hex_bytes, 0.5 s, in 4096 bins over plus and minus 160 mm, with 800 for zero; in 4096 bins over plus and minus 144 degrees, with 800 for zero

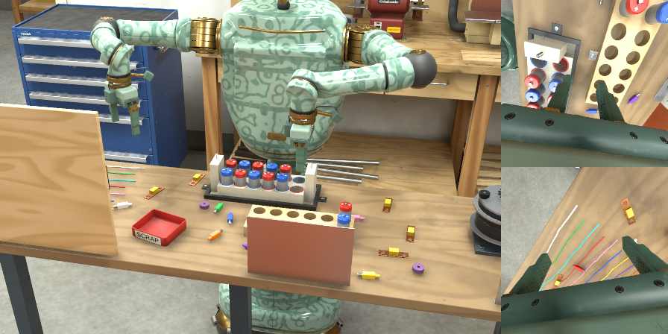R -370 739 1597, 0 100 0, 63 0 -77, 110. L 124 761 1390, 0 100 0, -22 0 -98, 38. Base. Camera 917, -1 49 87, 100 1 0

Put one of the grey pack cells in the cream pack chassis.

800800800800800800000CAFC469818017FD8009B6800800800
